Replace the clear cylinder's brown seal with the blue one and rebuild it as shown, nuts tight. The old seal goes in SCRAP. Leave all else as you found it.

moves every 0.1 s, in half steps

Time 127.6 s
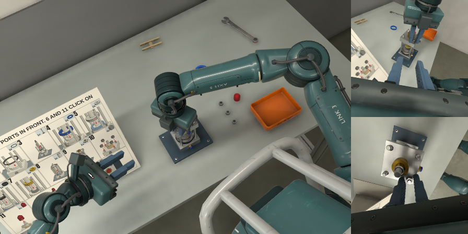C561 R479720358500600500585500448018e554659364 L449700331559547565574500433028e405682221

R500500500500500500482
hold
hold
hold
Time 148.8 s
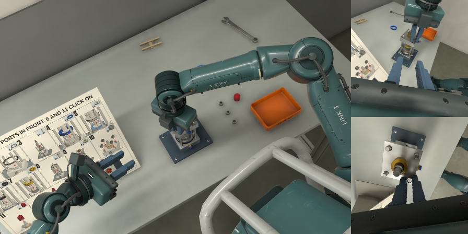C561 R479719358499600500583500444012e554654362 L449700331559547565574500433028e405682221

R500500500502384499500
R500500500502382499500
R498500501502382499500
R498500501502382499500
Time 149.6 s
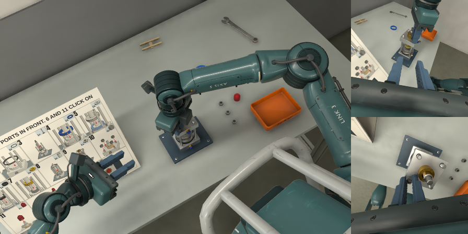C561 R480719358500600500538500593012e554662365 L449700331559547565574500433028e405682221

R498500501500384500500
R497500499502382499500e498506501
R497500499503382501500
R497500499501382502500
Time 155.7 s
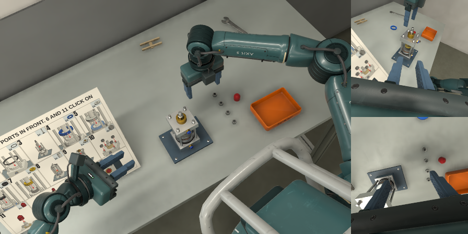C561 R497720389499600501588500547084e570666370 L449700331559547565574500433028e405682221

R439472408
R439486408
R447504418
R459522437e463498489
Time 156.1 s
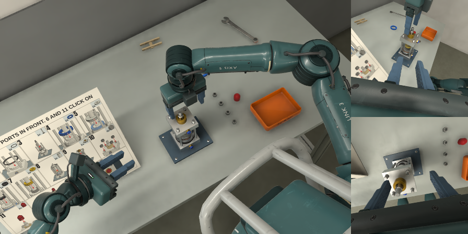C561 R485716371500600500588500547084e559664367 L449700331559547565574500433028e405682221

R478536465
R492540488
R499538498
R500530500
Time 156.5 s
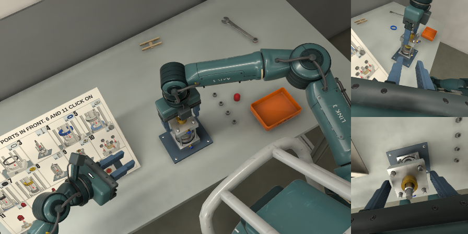C561 R482723367500600500588500547084e557666367 L449700331559547565574500433028e405682221

R500518500
hold
hold
hold
R500498500500500500460
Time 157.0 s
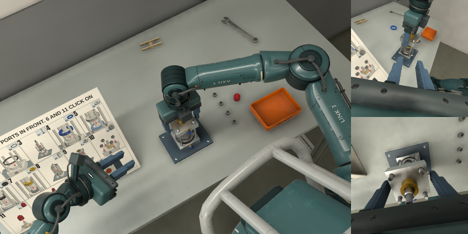C561 R482726367500600500588500547084e557667367 L449700331559547565574500433028e405682221

R500498500500500500460
R500500500500500500460
R500500500500500500460
R500500500500500500490
R500500500500500500490
R500500500500500500490
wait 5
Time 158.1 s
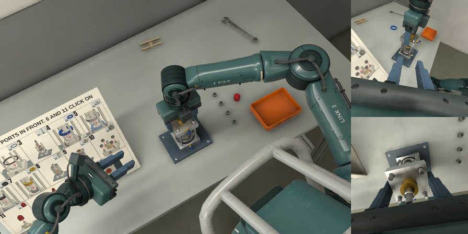C561 R482726367500600500588500547070e557667367 L449700331559547565574500433028e405682221

R500482500
R500464500
R498446501
R500438500
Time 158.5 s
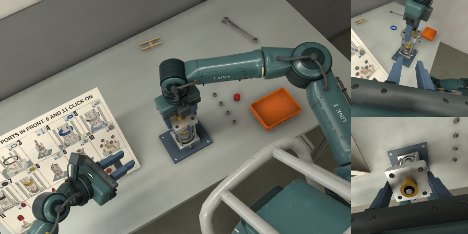C561 R482718367500600500588500547070e557664367 L449700331559547565574500433028e405682221

R500430500
R505430503
R529450524
R554478550
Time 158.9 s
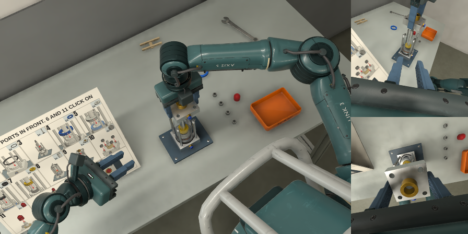C561 R485707370500600500588500548070e559658366 L449700331559547566574500433028e405682221

R574508567
R579528571
R579542571
R579546571
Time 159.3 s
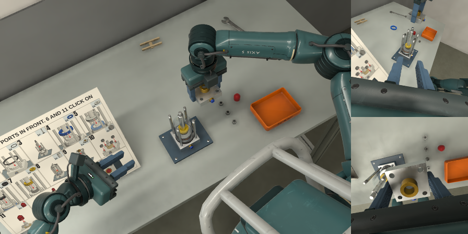C561 R502713384500600499588500547070e573662370 L449700331559547565574500433028e405682221

R579550569
R577552570
R574556567502500499500
R574558567
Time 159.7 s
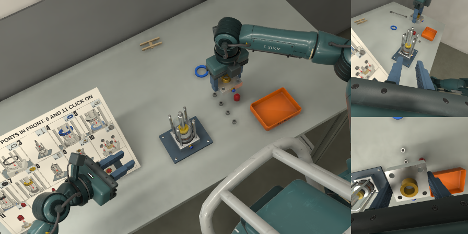C561 R518725399500600500588500548070e586669371 L449700331559547565574500433028e405682221

R573562565e547524497
R571566564
R565570559
R559576555
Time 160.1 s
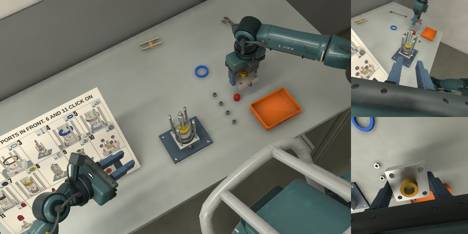C561 R532739411500600500588500548070e594675371 L449700331559547565574500433028e405682221

R547574542
R532568528
R515554514
R506538505
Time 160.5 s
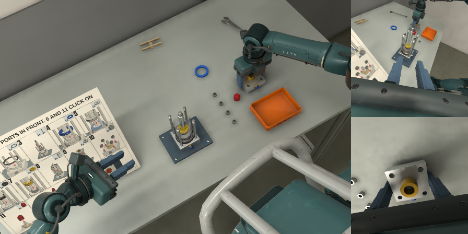C561 R538752417500600500588500547070e595682371 L449700331559547565574500433028e405682221

R499518498
hold
hold
hold
R500502500501500502514
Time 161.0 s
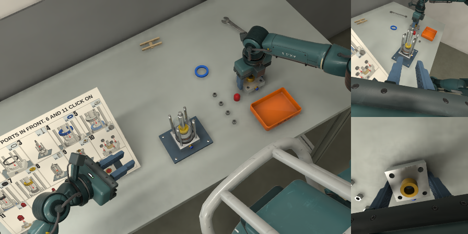C561 R538754416500600500588500547070e595683371 L449700331559547565574500433028e405682221

R500502500501500502508
hold
hold
hold
hold
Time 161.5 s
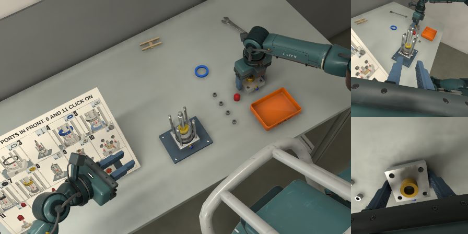C561 R538754416499600500588501547078e596683371 L449700331559547565574500433028e405682221

R500478500
R497452497
R480424483
R462410466
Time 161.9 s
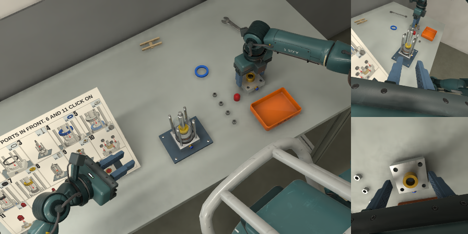C561 R536746415499600500588501547078e596680371 L449700331559547565574500433028e405682221

R442404451
R435410441e469452501
R427414435
R424418432
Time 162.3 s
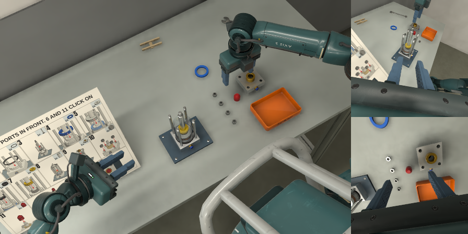C561 R525729405499600501588500547078e591670371 L449700331559547565574500433028e405682221

R421426429
R418430427
R415436424
R412444421
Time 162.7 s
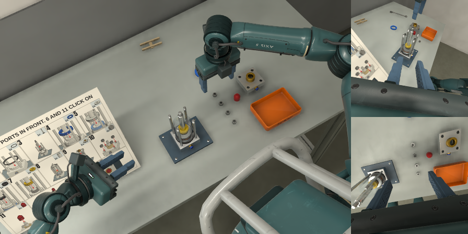C561 R507712389500600501588500547078e579663370 L449700331559547565574500433028e405682221

R408462416
R408484416
R416524426
R431564440
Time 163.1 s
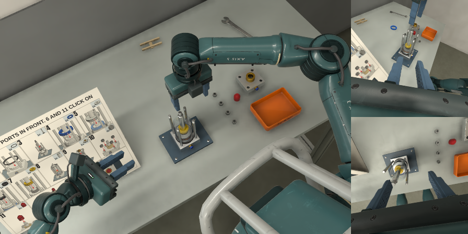C561 R490707374500600501588500547078e563660367 L449700331559547565574500433028e405682221

R457588463e461532498
R479588481498500501500e480534502
R494572494
R499554498
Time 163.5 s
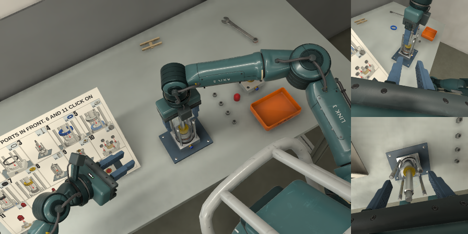C561 R482725367500600500588500547078e557667367 L449700331559547565574500433028e405682221

R500530500
hold
hold
hold
R500498500500500500460
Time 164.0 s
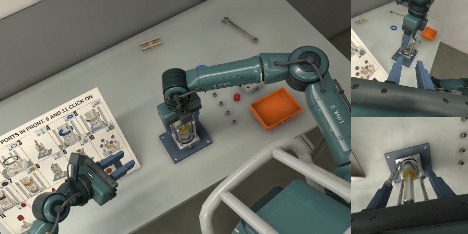C561 R482729367500600500588500547078e557669367 L449700331559547565574500433028e405682221

R500500500500500500460
R500500500500500500460
R500500500500500500460
R500500500500500500460
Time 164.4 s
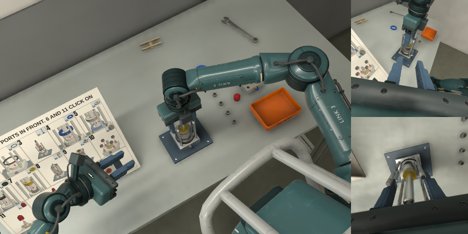C561 R482729367500600500588500547057e557669367 L449700331559547565574500433028e405682221

R500500500500500500490
R500500500500500500490
R500500500500500500490
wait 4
R500476500
R500450500 L503502503
R500426500 L522506522
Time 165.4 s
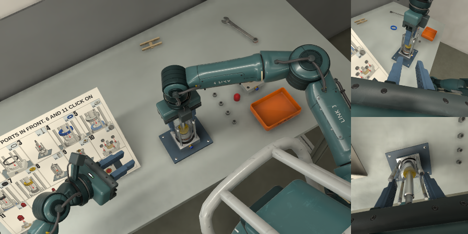C561 R482724367500600500588500547056e557666367 L449700332559547566574500433028e405682222

R502418499 L544512547
R500408500 L565518572
R500402500 L575520585
R499394498 L582520592e497494623
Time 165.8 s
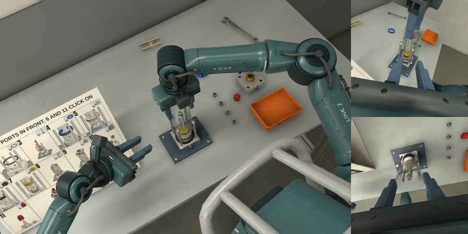C561 R482708367500600500588500547056e557658365 L459703342560547565574500433028e402683239

R508400504 L579520588500498500500e506488618
R535434525 L566516576e513486599
R566482548 L550514558
R586516565 L527508533
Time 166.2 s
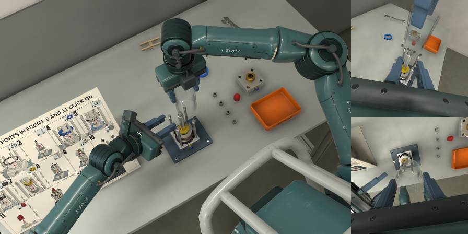C561 R489692372500600500588500547056e562652364 L475707360560547565574499433028e404681259

R593528569
R595534568
R595538568
R593540567
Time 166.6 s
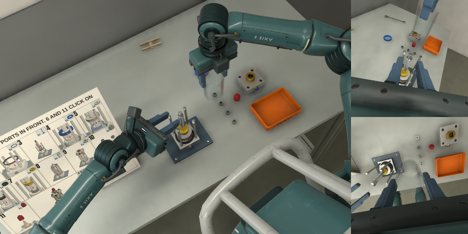C561 R508699386499600500588501547056e580658369 L477708362559547566574500433028e405681261

R591542568
R590544566e571522498
R590546566
R590546566502500499500
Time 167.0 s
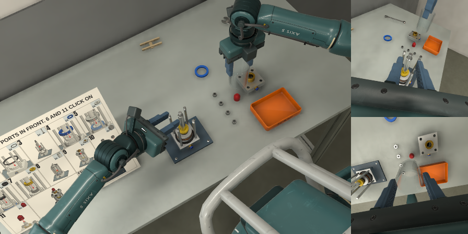C561 R527708399499600500588501547056e595663369 L477708362559547566574500433028e405681261

R590550566
R588554566
R587558563
R582562560
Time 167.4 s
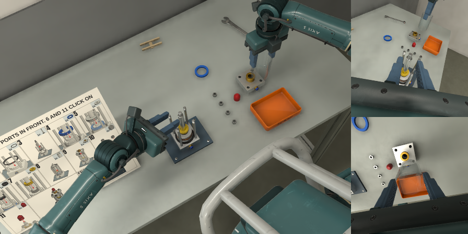C561 R543718411500600500588500548056e605670368 L477708362559547566574500433028e405681261

R576566555
R563570545
R543568530
R520556517
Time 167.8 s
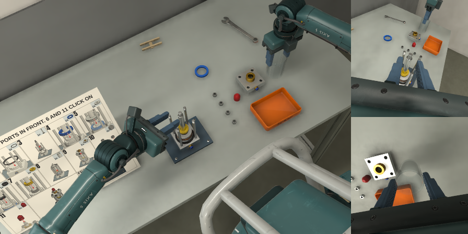C561 R559734422499600500588501548056e609676367 L477708362559547566574500433028e405681261

R506538506
R500520500
hold
hold
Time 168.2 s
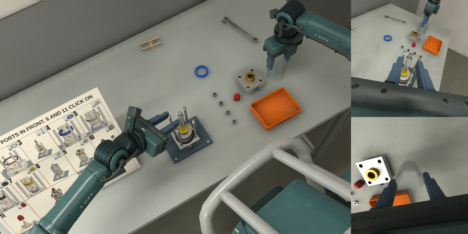C561 R560739423500600500588500548056e610678367 L477708362559547566574500433028e405681261

hold
hold
hold
L498500501
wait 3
L509512510
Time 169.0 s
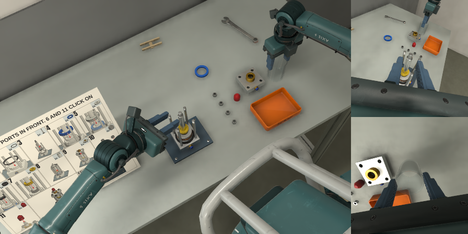C561 R560739423500600500588500547056e610678367 L477708362559547566574500433028e405681261

L519524519501500502500
L524532524
L522532522
L519526519
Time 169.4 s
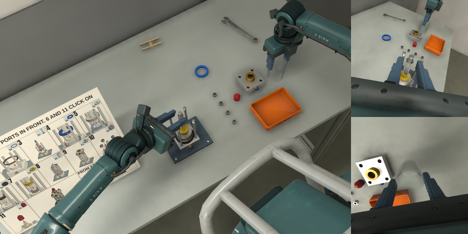C561 R560739423500600500588500547056e609678367 L481714366559547565574500433028e407682267

L516520516500498500500
L512514513
L510510512
L504508507
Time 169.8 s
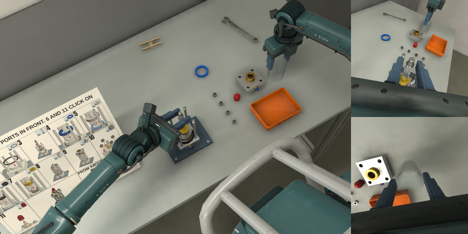C561 R560739423500600500588500547056e609678367 L484717369559547566575500434028e408683271

hold
hold
hold
R500502500500500500514 L500500500500500500472
R500502500500500500510
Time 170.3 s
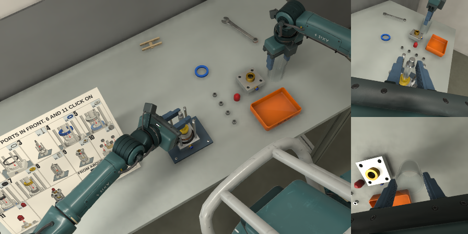C561 R560739423500600500588500547060e609678367 L484717369558547566575500434026e408684272

hold
hold
hold
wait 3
R500478500 L500474500
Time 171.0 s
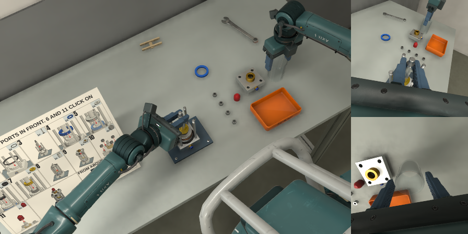C561 R560739423500600500588500547066e609678367 L484717369558547566575500434015e408684272

R496460495503498501500 L500446500
R475460468513484508500e531480486 L500416500
R452478435524468515500 L499406498
R435496414529460520500 L500394500502500499500
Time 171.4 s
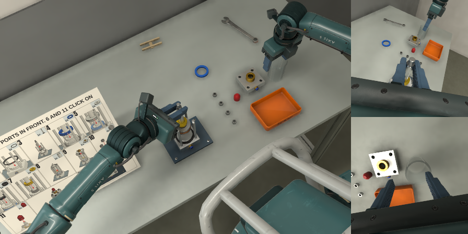C561 R555732417494599508582500557066e616675364 L484703369558548566575500434015e408678271

R426504406529456524500 L503396495e503454497
R423510403528454529500 L514424466e498456480
R424512400525454532500 L525462433
R424512398523454533500 L532518414
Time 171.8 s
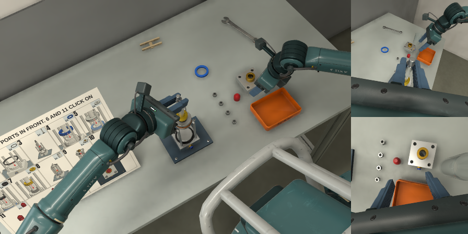C561 R539734397470593523560500580066e626679358 L486688362558547566575500434015e408669267

R423512397520454536500 L532562414
R423512397516454537500 L527596426
R424514394515454539500e510518493 L522608443e494526481
R424514392513454540500 L516604464e493558492
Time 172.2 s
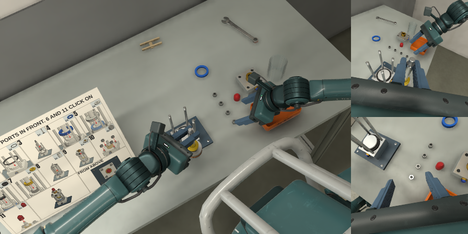C561 R523736375440578519531500595066e630683355 L492705347558547566575500434015e405674259

R426514391508454539500 L508592481e496566499
R426514391504454539500 L501574491
R430514392500456540500 L499556498
R442508409498462534500 L500540500
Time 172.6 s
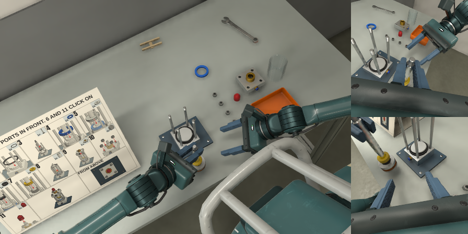C561 R510739356420560502503500600066e626689358 L493720344559547566575500433015e404686259

R457510430498470526500 L500538500
R476506464500484515500e478512511 L500530500
L500524500
L499512498
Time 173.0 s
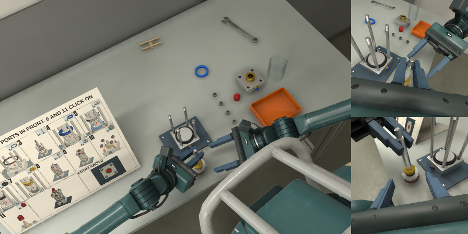C561 R502740344413547487486500599066e622693360 L493728344559547566575500433015e405690259

R500502500 L499504498
hold
hold
R482512497
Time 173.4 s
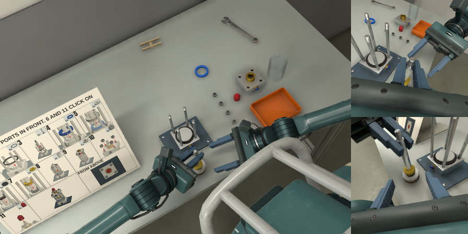C561 R502740344413547487486500599066e622693360 L493728344559547566575500433015e405691259

R465524494498500501500 L500502500
R456532493
R456530495
R463522495
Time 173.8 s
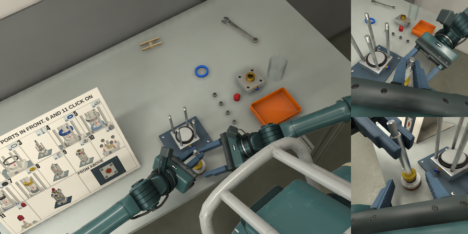C561 R494746342412547487485501599066e614702362 L493728344559547566575500433015e405691259

R469516495
R475512495
R480508498
R489504499
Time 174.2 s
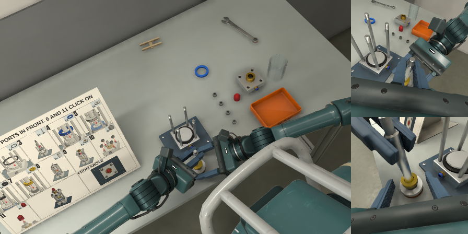C561 R489748341413547487486501599066e609707363 L493728344559547566575500433015e405691259

hold
R500500500
hold
R500500500500500500460
R500500500500500500460
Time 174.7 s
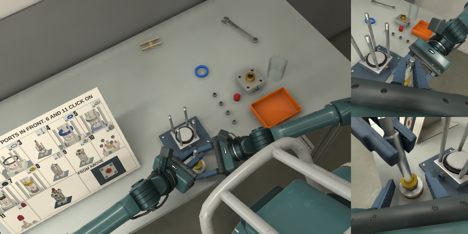C561 R488749341412547487486500599060e608708363 L493728344559547566575500433015e405691259

R500500500500500500460
R500500500500500500460
R500500500500500500460
R500498500500500500490
R500496500500500500490
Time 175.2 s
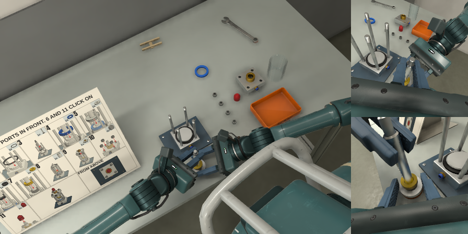C561 R488748341413547487486500599046e608708363 L493728344559547566575500433015e405691259

R500492500500500500490
R500488500e497488505
R500484500
R500488500
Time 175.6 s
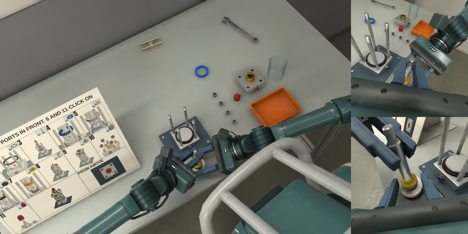C561 R488746341412547487486500599046e608706364 L493728344559547566575500433015e405691259

R500492500
hold
hold
hold
L500500500
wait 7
